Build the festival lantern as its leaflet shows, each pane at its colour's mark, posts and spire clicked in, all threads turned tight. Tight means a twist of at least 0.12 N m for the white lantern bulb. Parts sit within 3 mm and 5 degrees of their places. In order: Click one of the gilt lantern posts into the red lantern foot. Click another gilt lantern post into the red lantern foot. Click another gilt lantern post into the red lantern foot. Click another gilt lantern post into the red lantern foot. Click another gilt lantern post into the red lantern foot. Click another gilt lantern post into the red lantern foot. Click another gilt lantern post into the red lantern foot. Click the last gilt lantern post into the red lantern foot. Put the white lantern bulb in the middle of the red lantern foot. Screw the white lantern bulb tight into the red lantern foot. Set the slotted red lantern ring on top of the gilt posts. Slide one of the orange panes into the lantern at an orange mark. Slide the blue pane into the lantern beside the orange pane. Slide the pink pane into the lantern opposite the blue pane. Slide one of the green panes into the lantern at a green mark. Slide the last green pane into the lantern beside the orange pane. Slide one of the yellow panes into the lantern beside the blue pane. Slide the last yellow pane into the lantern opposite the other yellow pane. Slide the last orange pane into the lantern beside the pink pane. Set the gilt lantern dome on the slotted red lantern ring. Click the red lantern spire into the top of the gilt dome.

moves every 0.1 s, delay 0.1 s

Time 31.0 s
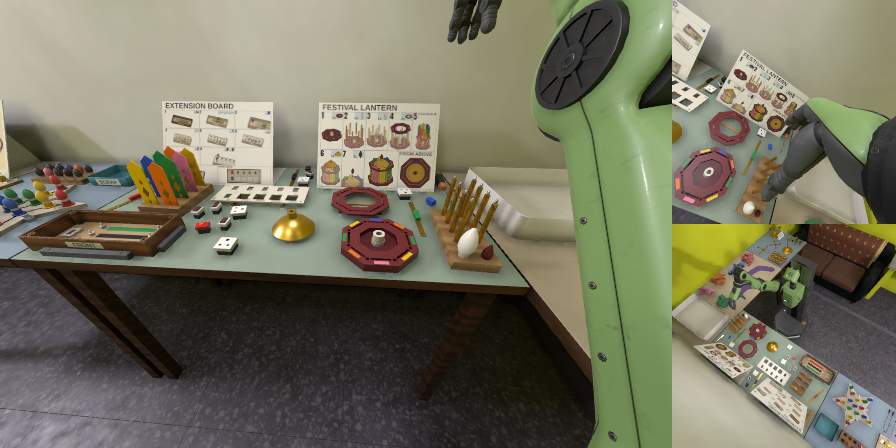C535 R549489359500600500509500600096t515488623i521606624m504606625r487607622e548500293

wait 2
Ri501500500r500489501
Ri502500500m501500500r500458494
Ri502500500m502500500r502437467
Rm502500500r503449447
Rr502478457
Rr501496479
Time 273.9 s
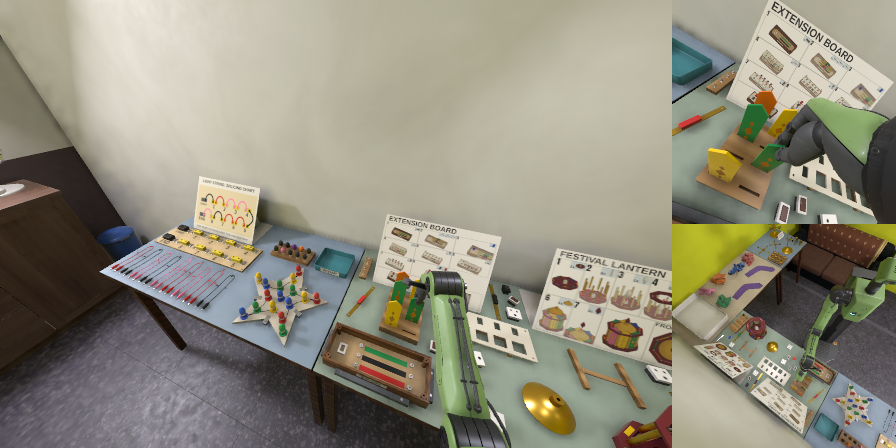C535 R568657367491600501541503591000t515538625i524552626m507553625r490541563e558630274

R500496500i498493497
R500488500r500500497
R499478500
R499470499502500499500i499494497r500501497
R498461498
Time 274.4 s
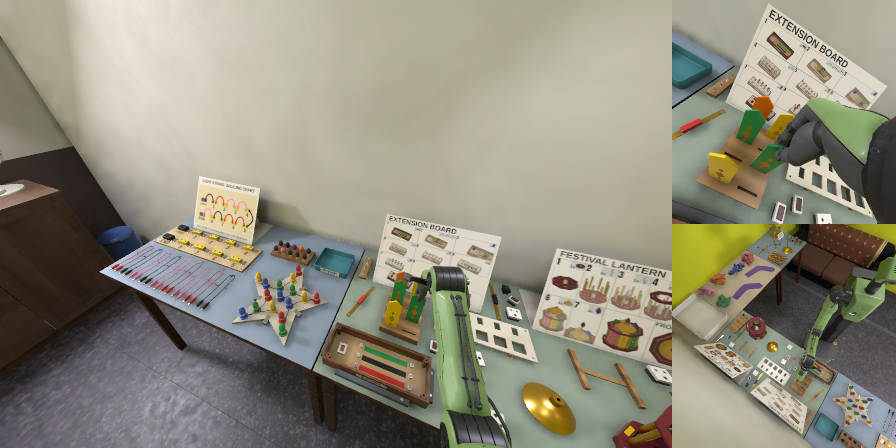C535 R568651367491600501541503591000t514538625i523551626m506553625r490541559e558630275

R498451497501500499500
R499444499t504519493m500494497r500501498
R499442500
R499446500500501500500
R500453500
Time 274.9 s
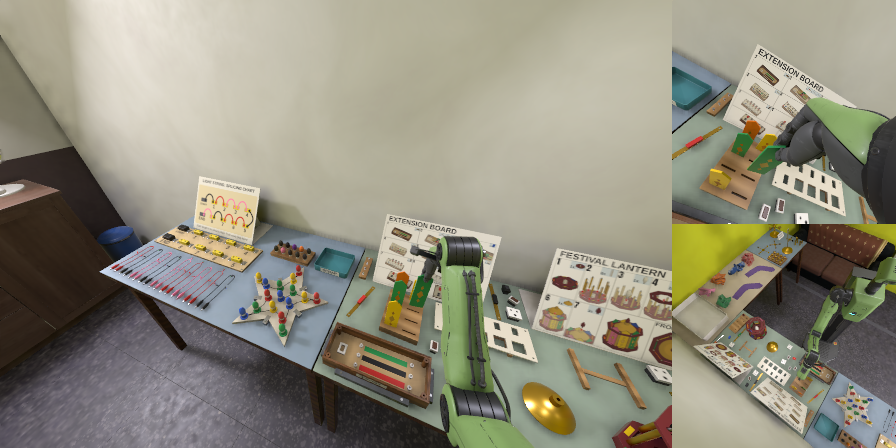C535 R568625366492600504541500591000t514538625i524550626m506554625r490542556e560623283

R500464500
R500474500
R500485500
R500493500
hold
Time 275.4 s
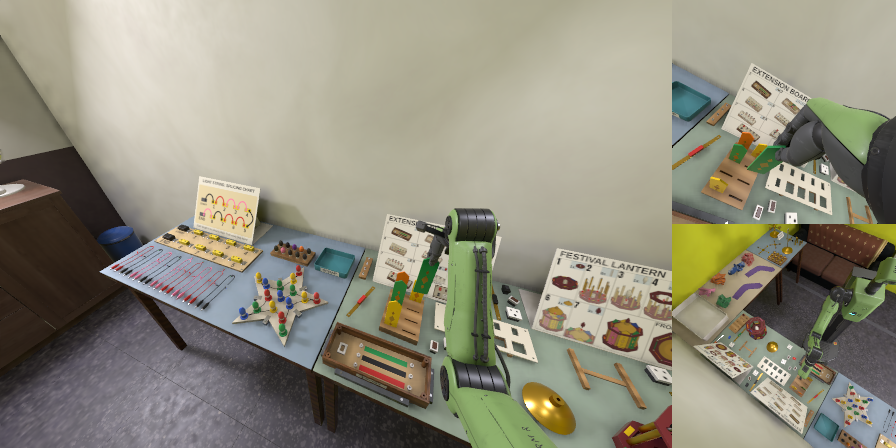C535 R568610366492600504542500591000t514538625i524550626m507554625r490542556e561616291

hold
B500500498
B500500490
B500500473
R501500499 B500500455
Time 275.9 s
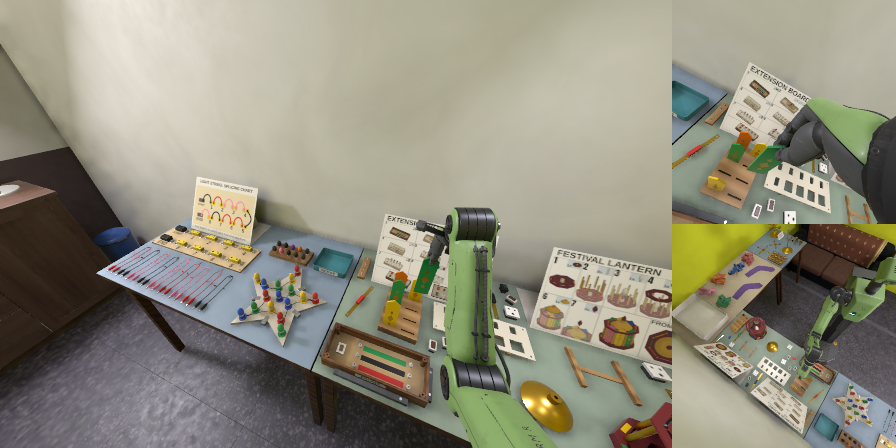C535 R568610366492600504542500591000t514538625i524550626m507554625r490542556e561615292

Rt505519493i499496498m499493496r500501500 B500500441
B500500435
B500500435
B500500443
B500500458
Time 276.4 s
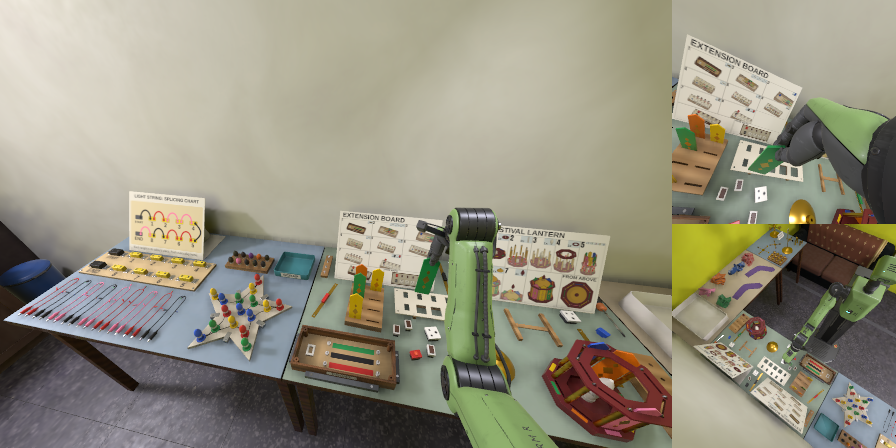C535 R568610366492600504542500591000t514538625i524550626m506554625r490543556e559615293

B500500478
hold
R498500501
hold
hold
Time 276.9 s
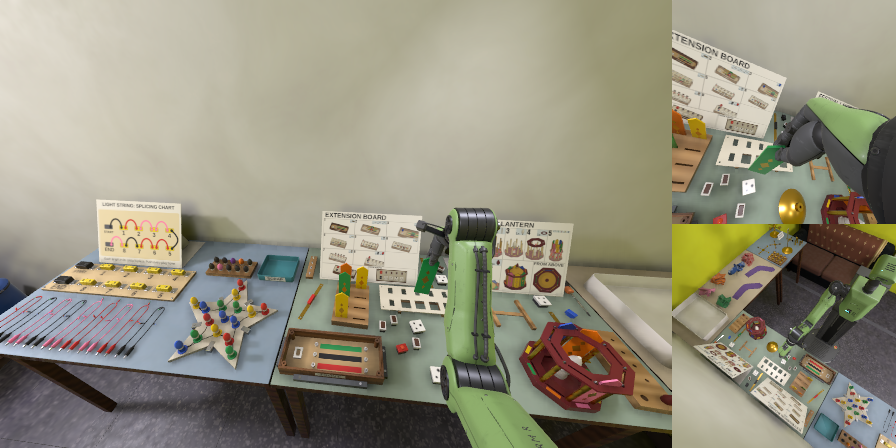C535 R568610366492600504542500591000t514538625i524550626m506554625r490543556e561615291

hold
hold
R499497500
R499490500e500491500
R500483500e500483499
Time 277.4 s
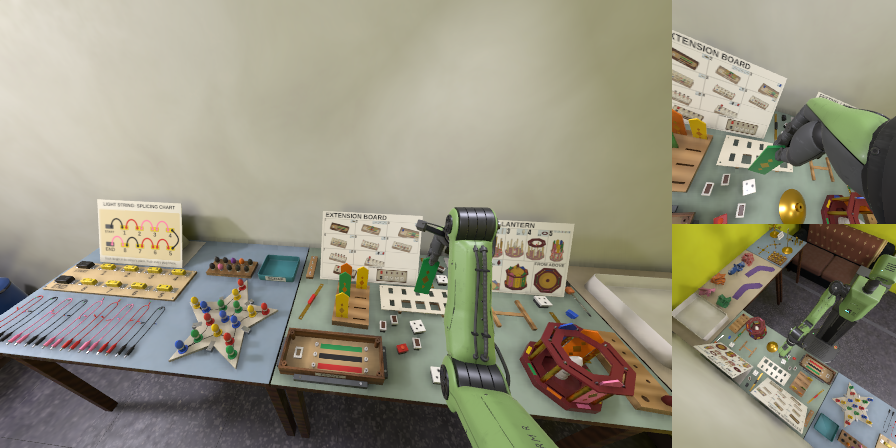C535 R568610366492600504542500591000t514538625i524550626m506554625r490543556e561615292

R500480500t506520493i498496498m500494497e500479499
R500486499e500485499
R499493500
hold
hold
